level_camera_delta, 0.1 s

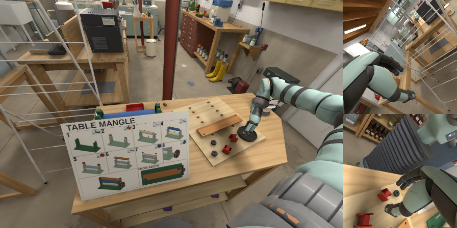R 376 449 388, -8 100 1, -51 -3 -86, 45, tips 12 11 104, 18 68 105, 4 68 105. L -564 237 77, -20 92 33, 47 39 -79, 46, tips 12 -10 105, 17 -69 106, 3 -69 105. Base. Head -31 37. Camera 599, 5 69 72, 100 -7 0

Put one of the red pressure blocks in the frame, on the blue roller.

R495530498495491493501t500500500i500500500m500500500 L500500500500500500501t500500500i500499500 B500500500 E500500
